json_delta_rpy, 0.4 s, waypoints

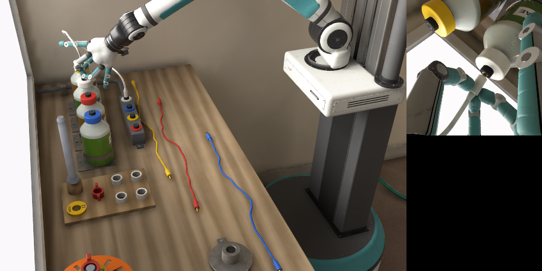R 860 -169 206, 68 -32 -66, 42 91 0, 9, tips 0 -13 133, 96 -32 142, 5 12 133, -7 9 131, -100 -32 140. Base. Camera 910 1335 998, -24 -77 -59, -95 30 0

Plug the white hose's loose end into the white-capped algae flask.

{"arm": {"position": {"x": 1.8, "y": -2.3, "z": -13.5}, "rotation": {"roll": 0.8, "pitch": -0.7, "yaw": 0.0}, "grip": 0.00, "thumb": {"thumb_x": 0.0, "thumb_y": 18.0, "thumb_z": -16.5}, "index": {"index_x": 3.1, "index_y": -0.9, "index_z": -2.2}, "middle": {"middle_x": -8.0, "middle_y": -15.5, "middle_z": -14.5}, "ring": {"ring_x": 9.0, "ring_y": -13.0, "ring_z": -11.4}, "little": {"little_x": 0.1, "little_y": 0.1, "little_z": 0.3}}, "base": {"forward": 0.0, "left": -0.1, "turn_left": 0.0}}
